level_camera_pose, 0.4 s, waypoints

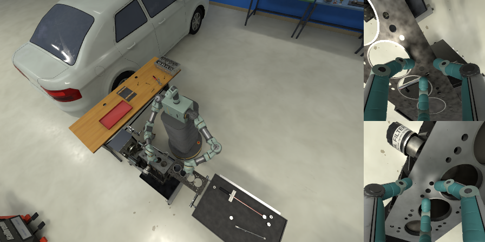R -478 1678 453, -12 98 -16, 56 20 80, 41, tips 0 -33 145, 22 16 144, -21 16 144. L -54 1561 315, 0 100 0, 56 0 83, 37, tips 0 27 146, 23 -15 146, -22 -15 146. Base. Camera 2515, -7 87 49, 100 9 0
R381920363488598484556520580041t500500500i500500500m500500500 L486890329500600500556500583037t500500500i500500500m500500500 B500500500

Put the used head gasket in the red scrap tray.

R380921363488598484556520580026t500512496i490491495m509491495 L486890329500600500556500583023t500488495i484510493m515511493
